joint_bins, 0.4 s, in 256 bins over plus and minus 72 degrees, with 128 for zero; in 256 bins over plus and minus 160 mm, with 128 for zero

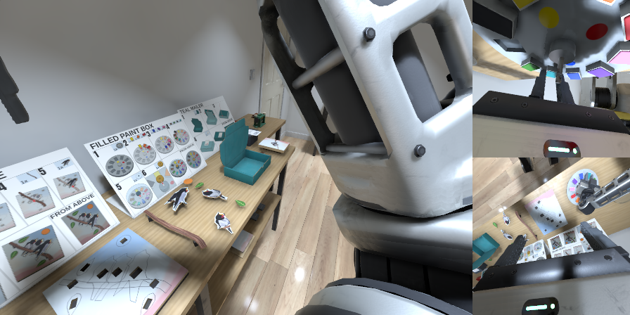R joints 147 -4 -121 60 -26 98 -129, 402 29 475, 0 0 -100, 0 100 0, 110. L joints 81 39 -114 91 -81 100 23, 325 265 42, -58 34 -74, -50 -87 0, 21. Torso joints 430. Base. Head -44 30. Camera 105 -63 528, 62 -60 -50, -70 -72 0

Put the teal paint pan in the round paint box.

128 128 128 128 128 128 128 255 128 128 128 128 128 128 129 83 128 128 128 128 128 128
